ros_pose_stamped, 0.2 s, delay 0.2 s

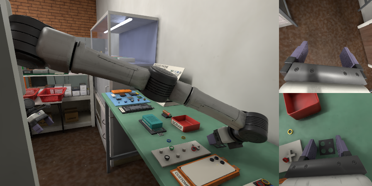R 301 -812 872, 65 29 -70, 41 -91 0, 57. L 436 156 728, 5 -62 -78, -99 -14 4, 94. Base. Camera -291 -581 1208, 95 17 -27, 19 -98 3
right_pose: {position: {x: 0.3014, y: -0.8118, z: 0.8720}, orientation: {x: -0.901, y: -0.192, z: -0.380, w: 0.081}}
right_gripper: {position: 0.0569}
left_pose: {position: {x: 0.4360, y: 0.1561, z: 0.7275}, orientation: {x: 0.717, y: -0.614, z: 0.234, w: 0.230}}
left_gripper: {position: 0.0940}
base: {forward: 0.0000, left: 0.0000, turn_left: 0.000}

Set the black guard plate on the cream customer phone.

right_pose: {position: {x: 0.3015, y: -0.8114, z: 0.8651}, orientation: {x: -0.903, y: -0.193, z: -0.374, w: 0.079}}
right_gripper: {position: 0.0362}
left_pose: {position: {x: 0.4350, y: 0.1568, z: 0.7277}, orientation: {x: 0.717, y: -0.614, z: 0.234, w: 0.230}}
base: {forward: 0.0002, left: -0.0002, turn_left: 0.000}
